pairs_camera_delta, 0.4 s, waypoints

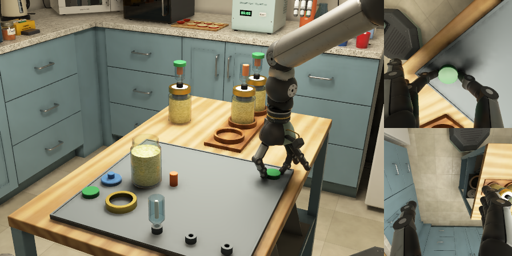R 427 -449 1734, -1 92 40, -33 38 -87, 126, tips 0 -75 145, 23 74 147, 0 74 147, -23 74 147. L 215 112 1210, -1 92 40, -92 15 -36, 37, tips 0 29 145, 23 -92 138, 0 -26 146, -23 -88 141. Base. Camera 615, 1 -92 -40

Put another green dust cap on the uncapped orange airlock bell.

R: position x=+0 y=+0 z=+0 rotation rx=+0.0 ry=+0.0 rz=+0.1 | L: position x=+0 y=-24 z=-10 rotation rx=+0.0 ry=+0.2 rz=-0.3 grip=-14 thumb thumb_x=+0 thumb_y=-5 thumb_z=-1 index index_x=+0 index_y=+1 index_z=+1 middle middle_x=+0 middle_y=+8 middle_z=-2 ring ring_x=+0 ring_y=+2 ring_z=+1 | base forward=+0 left=+0 turn_left=+0.0
